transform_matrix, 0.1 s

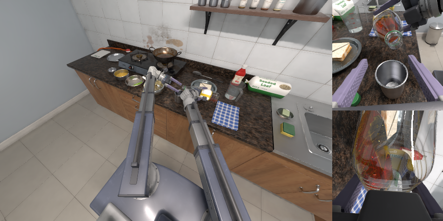R 729 108 999, 84 -30 -45, 46 -4 89, 74. L 689 299 1010, 16 -90 -40, -98 -18 0, 80. Camera 28 39 1564, 56 32 -77, 49 -87 0
right matrix: 0.288 0.457 0.842 0.729 0.952 -0.042 -0.303 0.108 -0.103 0.888 -0.447 0.999; gripper: 0.074
left matrix: 0.071 -0.984 0.163 0.689 -0.395 -0.178 -0.901 0.299 0.916 0.000 -0.401 1.010; gripper: 0.080

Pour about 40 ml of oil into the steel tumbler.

right matrix: 0.336 0.505 0.795 0.726 0.918 0.014 -0.397 0.106 -0.211 0.863 -0.459 0.997; gripper: 0.071
left matrix: 0.071 -0.984 0.162 0.688 -0.395 -0.177 -0.901 0.298 0.916 0.000 -0.401 1.010
